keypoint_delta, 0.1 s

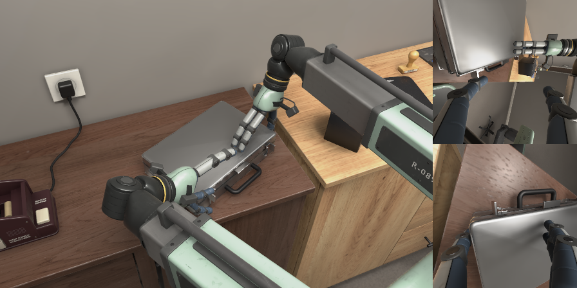R 109 736 740, -24 94 -24, -66 -34 -67, 120, tips 0 -63 150, 12 74 147, -12 74 147. L 6 675 545, 65 51 56, 38 -86 33, 114, tips 0 75 146, 12 -38 154, -12 -74 147. Camera 797, 1 72 70, 100 -1 0

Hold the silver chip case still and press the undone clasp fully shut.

R507467508498499496504502502t500498499i500500500m500500500 L487483472504488502497508497t500500500i500475496
